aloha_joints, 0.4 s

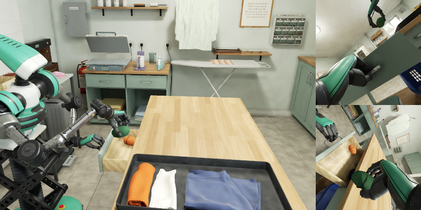R joints 68 33 -41 94 78 -73 -51, 592 -71 264, 41 7 -91, 4 99 9, 48, tips 15 9 124, 21 72 126, 4 70 126, -13 67 121, -28 90 109. L joints 31 49 -89 116 -74 -82 111, 419 115 43, 84 0 -54, -54 2 -84, 0, tips 15 -41 124, 21 -53 125, 4 -52 125, -12 -55 121, -28 -53 109. Torso joints 220. Base. Camera 875 -1266 879, -7 93 -37, 100 8 0
[0.540, 0.853, -1.557, 2.017, -1.284, -1.427, 1.937, 0.00, 0.015, -0.041, 0.124, 0.021, -0.053, 0.125, 0.004, -0.052, 0.125, -0.012, -0.055, 0.121, -0.028, -0.053, 0.109, 1.185, 0.584, -0.724, 1.635, 1.358, -1.277, -0.891, 0.50, 0.015, 0.009, 0.124, 0.021, 0.072, 0.126, 0.004, 0.070, 0.126, -0.013, 0.067, 0.121, -0.028, 0.090, 0.109, 0.220, 0.000, 0.000, 0.000]

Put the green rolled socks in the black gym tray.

[0.561, 0.843, -1.541, 1.995, -1.256, -1.406, 1.962, 0.00, 0.017, -0.070, 0.109, 0.020, -0.045, 0.121, 0.004, -0.050, 0.123, -0.012, -0.051, 0.120, -0.027, -0.048, 0.107, 1.186, 0.581, -0.725, 1.628, 1.358, -1.277, -0.893, 0.34, 0.015, 0.019, 0.124, 0.021, 0.066, 0.125, 0.004, 0.067, 0.124, -0.013, 0.066, 0.121, -0.028, 0.090, 0.109, 0.220, 0.000, 0.000, 0.000]
